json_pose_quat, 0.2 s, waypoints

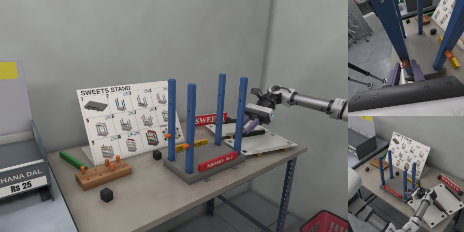R 657 -92 128, 0 86 -50, 100 0 -1, 29. Base. Camera 109 634 457, 77 -56 -31, -58 -81 1
{"arm": {"position": [0.657, -0.092, 0.128], "rotation": [0.355, -0.614, -0.611, -0.351], "gripper": 0.029}, "base": [0.000, 0.000, 0.000]}

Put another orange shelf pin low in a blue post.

{"arm": {"position": [0.657, -0.093, 0.128], "rotation": [0.354, -0.612, -0.612, -0.354], "gripper": 0.030}}
